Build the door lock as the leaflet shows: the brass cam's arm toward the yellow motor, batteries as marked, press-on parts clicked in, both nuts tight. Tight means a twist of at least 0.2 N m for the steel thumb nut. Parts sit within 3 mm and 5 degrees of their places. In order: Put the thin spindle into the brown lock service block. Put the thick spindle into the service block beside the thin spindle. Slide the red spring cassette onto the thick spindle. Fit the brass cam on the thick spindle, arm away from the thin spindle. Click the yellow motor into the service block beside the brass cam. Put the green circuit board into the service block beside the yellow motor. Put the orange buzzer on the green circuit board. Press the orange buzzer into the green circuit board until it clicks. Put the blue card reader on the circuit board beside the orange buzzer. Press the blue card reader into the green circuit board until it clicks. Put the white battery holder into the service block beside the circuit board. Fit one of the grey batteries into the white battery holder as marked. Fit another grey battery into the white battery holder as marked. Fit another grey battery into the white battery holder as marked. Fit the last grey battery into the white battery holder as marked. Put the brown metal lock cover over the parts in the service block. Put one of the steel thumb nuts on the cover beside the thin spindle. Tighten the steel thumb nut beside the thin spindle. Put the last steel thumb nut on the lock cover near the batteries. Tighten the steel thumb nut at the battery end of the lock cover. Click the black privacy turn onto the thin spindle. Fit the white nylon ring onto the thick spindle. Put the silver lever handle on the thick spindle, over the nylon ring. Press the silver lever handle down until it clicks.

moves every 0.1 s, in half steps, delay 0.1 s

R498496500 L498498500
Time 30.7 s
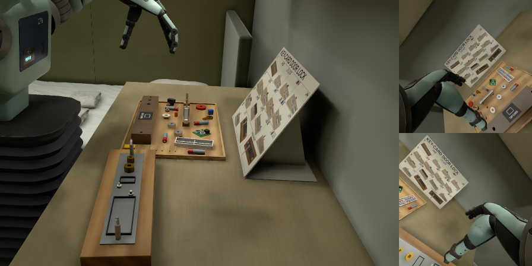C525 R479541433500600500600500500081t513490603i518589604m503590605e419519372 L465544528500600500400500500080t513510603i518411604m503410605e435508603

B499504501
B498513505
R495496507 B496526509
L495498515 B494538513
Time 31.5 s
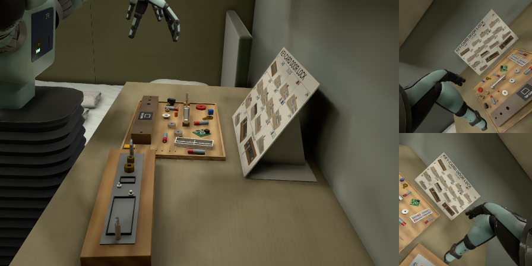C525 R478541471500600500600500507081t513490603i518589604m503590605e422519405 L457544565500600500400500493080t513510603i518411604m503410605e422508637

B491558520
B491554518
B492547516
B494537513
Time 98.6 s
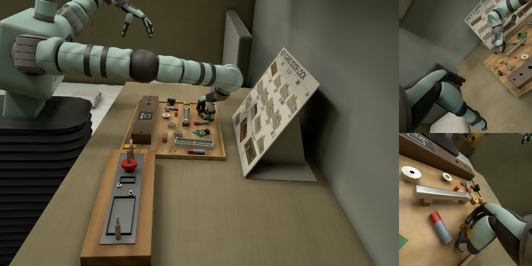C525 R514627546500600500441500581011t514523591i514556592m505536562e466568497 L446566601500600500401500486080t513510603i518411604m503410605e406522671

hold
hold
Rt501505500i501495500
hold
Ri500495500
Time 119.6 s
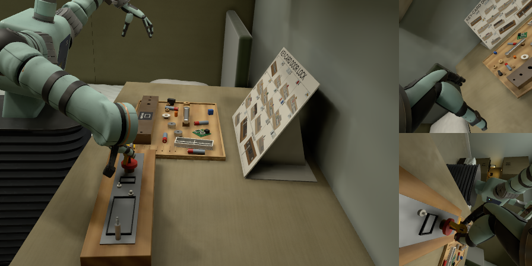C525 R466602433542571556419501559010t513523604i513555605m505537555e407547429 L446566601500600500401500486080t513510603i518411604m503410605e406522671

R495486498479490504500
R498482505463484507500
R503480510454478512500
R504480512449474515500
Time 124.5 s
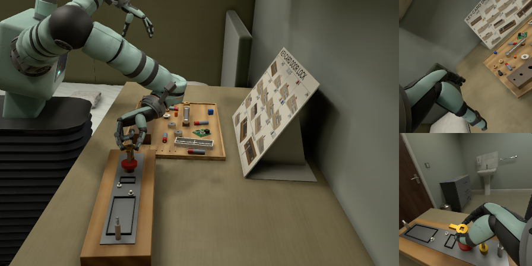C525 R468600437509554416400503491010t513524604i513555605m505536555e437536448 L446566601500600500401500486080t513510603i518411604m503410605e406522671

R496496502
hold
hold
hold
hold
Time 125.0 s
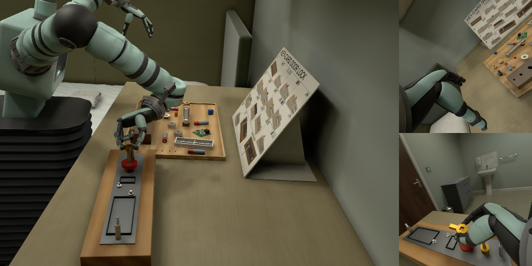C525 R467600437509552415400502491010t513524604i513555605m505536555e437536449 L446566601500600500401500486080t513510603i518411604m503410605e406522671

hold
R497496499512500501500
R496498497523500502500
R496496497526498503500
R496496497521498503500
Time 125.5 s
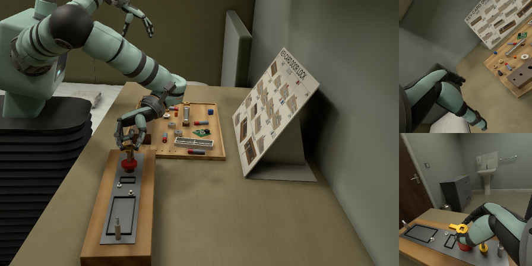C525 R467601436508562422400502492010t513524604i513555605m505536555e433536445 L446566601500600500401500486080t513510603i518411604m503410605e406522671

hold
R498496501503500501500
hold
hold
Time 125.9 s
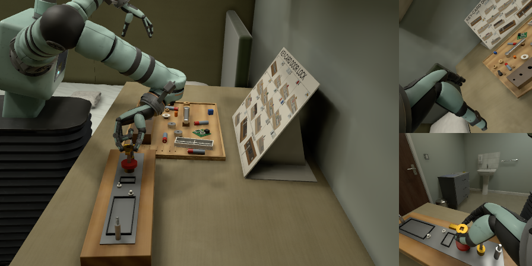C525 R467601436508568427400502491010t513524604i513555605m505536555e432536444 L446566601500600500401500486080t513510603i518411604m503410605e406522671

hold
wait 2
R497498504500498500500
R496498506502496499500
hold
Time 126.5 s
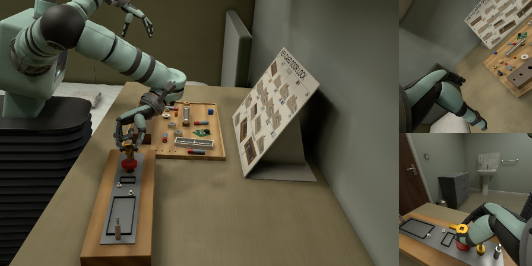C525 R467601437508568427401502490010t513524604i513555605m505536555e432536444 L446566601500600500401500486080t513510603i518411604m503410605e406522671

hold
R498498501
hold
hold
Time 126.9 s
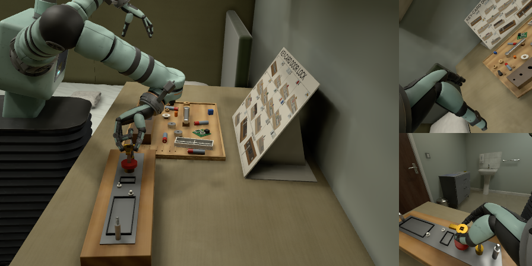C525 R467601437509568427401502489010t513524604i513555605m505536555e432536444 L446566601500600500401500486080t513510603i518411604m503410605e406522671

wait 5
R496496500
R496498500
R498500501
R498500501
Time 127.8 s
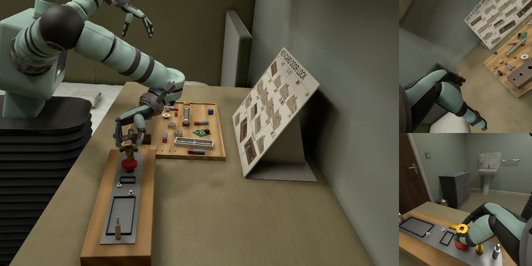C525 R467602437509568427401502489010t513524604i513555605m505536555e432536444 L446566601500600500401500486080t513510603i518411604m503410605e406522671

R496500502
R496500502
hold
hold
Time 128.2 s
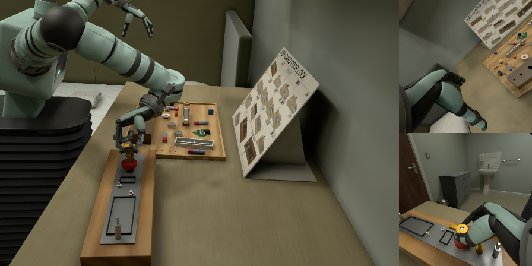C525 R467603437509568427401502489010t513524604i513555605m505536555e432537444 L446566601500600500401500486080t513510603i518411604m503410605e406522671

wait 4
R497506499
R499514498503500501500
R499516498505500502500
R499516498506500499500
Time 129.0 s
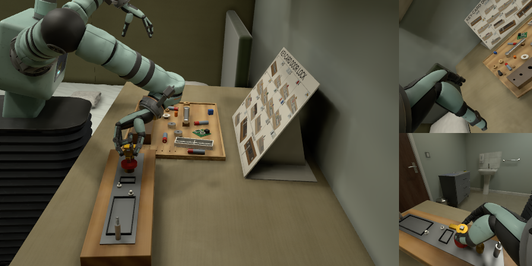C525 R467605437509569428401502490010t513524604i513555605m505536555e433538444 L446566601500600500401500486080t513510603i518411604m503410605e406522671

R497512499506500499500
R497508499
hold
R498500501
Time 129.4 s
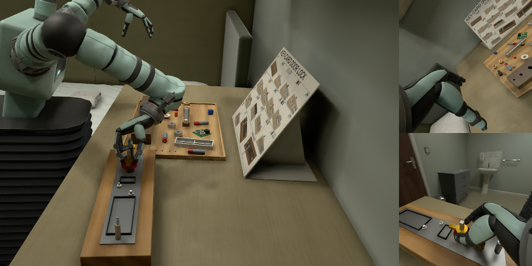C525 R467608436509572431401502490010t513523604i513555605m505536555e433540443 L446566601500600500401500486080t513510603i518411604m503410605e406522671

Ri501493498
hold
Rt499509498
hold
Rt498509497
Rt497508498i500495499
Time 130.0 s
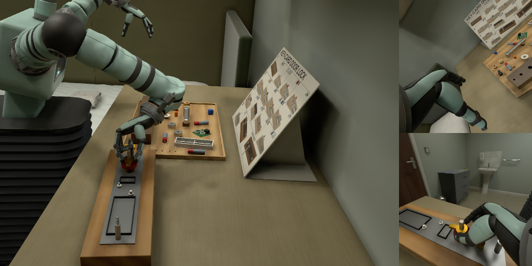C525 R467608436509571431401502490009t514524604i514555605m505536555e433540443 L446566601500600500401500486080t513510603i518411604m503410605e406522671

hold
hold
hold
Rt500504499i500497499
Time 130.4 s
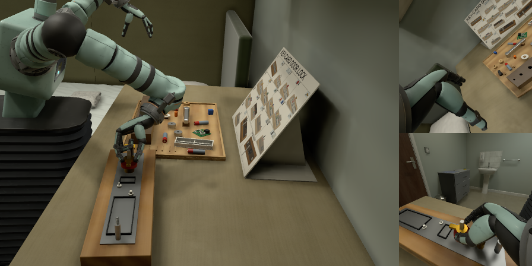C525 R467608436509571431401502490009t513524604i513555605m505536555e433540443 L446566601500600500401500486080t513510603i518411604m503410605e406522671

Rt500499500i500499500
Ri500501500
Rt500499500i500502500
Rt500498500i500503500
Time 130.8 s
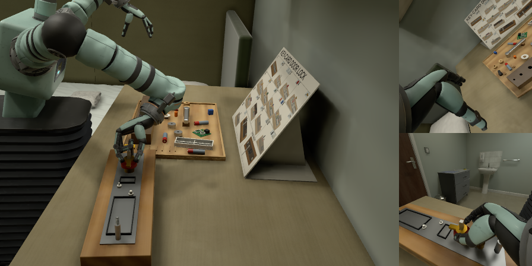C525 R467608437509572431401502490012t513522604i514556605m505536555e433540443 L446566601500600500401500486080t513510603i518411604m503410605e406522671

Rt500498500i500503500
Rt500498500i500503501
Ri499503501
R497488499t499498500i499503501
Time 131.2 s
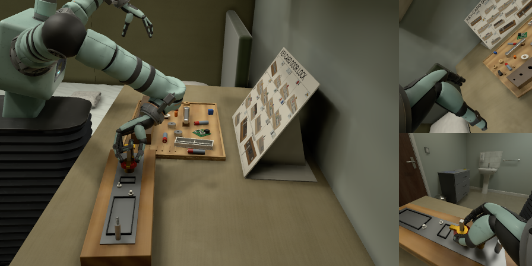C525 R467608436509572431401502490014t514520604i514558605m505536555e433540443 L446566601500600500401500486080t513510603i518411604m503410605e406522671

R497474499502500499500i499503500
R497464499512500501500i499500500m500500503
R497462495527498504500m500500505
R499464489547500508500t500499500m500500505
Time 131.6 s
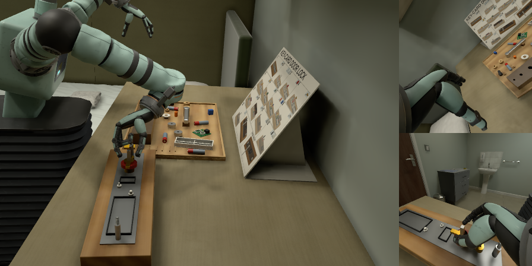C525 R467603436508579439401502489017t513519604i512560605m505536558e428537441 L446566601500600500401500486080t513510603i518411604m503410605e406522671

R500470482565500509500i500501500m500500504
R500476482570500509500m500500502
R501478484562500507500m500500502
R501482488547500505500
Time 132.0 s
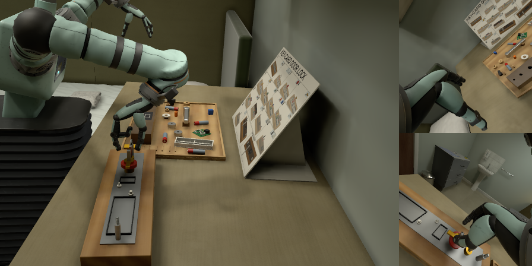C525 R468598434502599484400500490018t513518604i512561605m506536561e421537437 L446566601500600500401500486080t513510603i518411604m503410605e406522671

R497488495531500504500
R496492497517498503500
hold
R498496501500500500500
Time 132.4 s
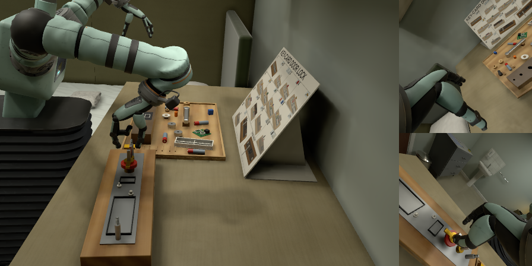C525 R468597433500600500401500490018t513518604i512561605m506536562e420538437 L446566601500600500401500486080t513510603i518411604m503410605e406522671

hold
hold
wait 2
R496494502
hold
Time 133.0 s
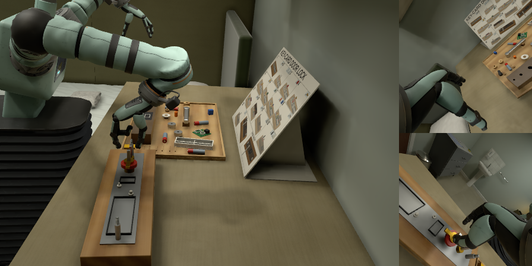C525 R468597433500600500401500490018t513518604i512561605m506536562e420538437 L446566601500600500401500486080t513510603i518411604m503410605e406522671

hold
hold
R496498502 L496494502
Re505498502 L496488502e497490499
R498498501e508488503 L496480500499500498500e492478497
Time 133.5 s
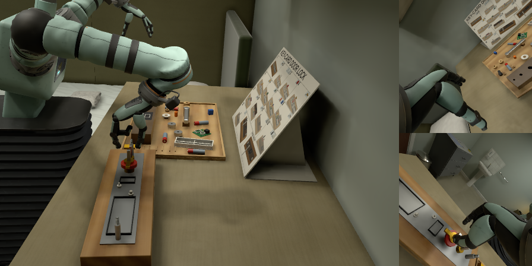C525 R468597433500600500401500490018t513518604i512561605m506536562e420538437 L446565601500600500401500486080t513510603i518411604m503410605e405521671

Re513476507 L494472501e489470496
Re513472509 L494466501e489466496
Re513470509 L496464502e491462496
Re514468511 L499462503e491460496
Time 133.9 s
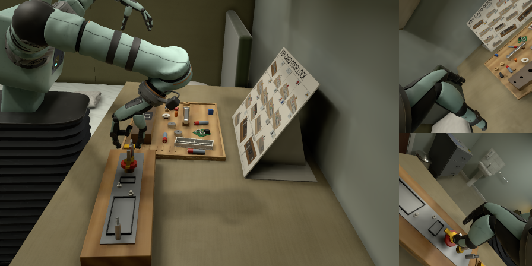C525 R468597433499600500401499490018t513518604i512561605m506536562e422532438 L445558601500600500401500486080t513510603i518411604m503410605e402513670

R496498502e514468511 L499462503e491460496
Re514472509 L499464503e491462496
Re512476510 L498468501e493464495
R498494501e511482508 L498472501e495470496
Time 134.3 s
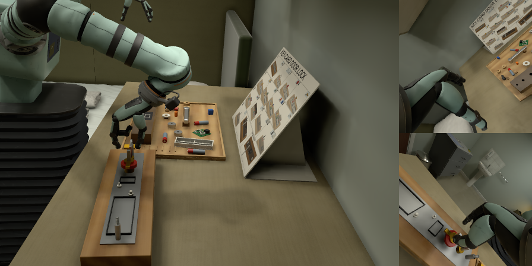C525 R467597433499600500401499490018t513518604i512561605m506536562e425525440 L446550601500600500401500486080t513510603i518411604m503410605e400504669

Re507486505 L499478503e496478497
L499486503e498486496
L501492502500500500500
hold
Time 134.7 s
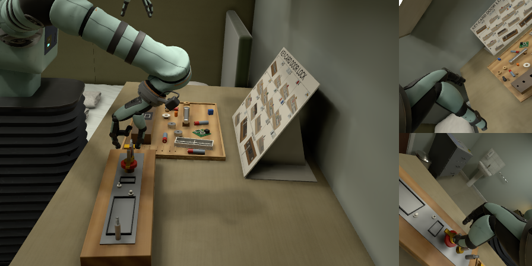C525 R468597433499600500401499490018t513518604i512561605m506536562e426523440 L446548601500600500401500486080t513510603i518411604m503410605e399500669

hold
L496496502
hold
R496492502
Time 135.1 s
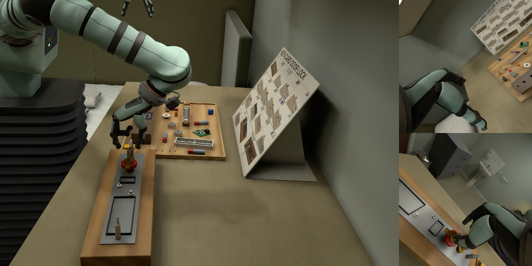C525 R468597433500600500401500490018t513518604i512561605m506536562e425523440 L446548601500600500401500486080t513510603i518411604m503410605e399500669

R496476502
R496454502
R496450502e490486498
R497456504e496490500
